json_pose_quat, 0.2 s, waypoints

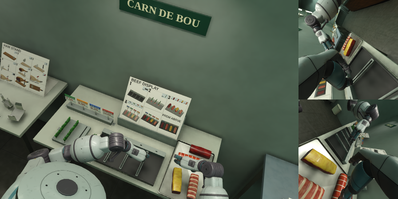R 683 -305 142, 51 3 -86, -4 100 1, 119, tips 21 -14 152, 30 130 154, 6 130 155. L 615 -25 114, 48 2 -88, -5 100 -1, 15, tips 21 -39 154, 30 -75 156, 6 -75 155. Base. Camera -109 -258 1492, 63 20 -75, 41 -90 11
{"right": {"position": [0.683, -0.305, 0.142], "rotation": [0.262, -0.018, 0.965, 0.008], "gripper": 0.119, "thumb": [0.021, -0.014, 0.152], "index": [0.030, 0.130, 0.154], "middle": [0.006, 0.130, 0.155]}, "left": {"position": [0.615, -0.025, 0.114], "rotation": [0.250, -0.026, 0.968, 0.003], "gripper": 0.015, "thumb": [0.021, -0.039, 0.154], "index": [0.030, -0.075, 0.156], "middle": [0.006, -0.075, 0.155]}, "base": [0.000, 0.000, 0.000]}

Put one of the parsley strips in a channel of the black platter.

{"left": {"position": [0.611, 0.018, 0.111], "rotation": [0.227, -0.029, 0.973, -0.010], "gripper": 0.067, "thumb": [0.021, -0.012, 0.154], "index": [0.030, -0.101, 0.155], "middle": [0.006, -0.101, 0.154]}}
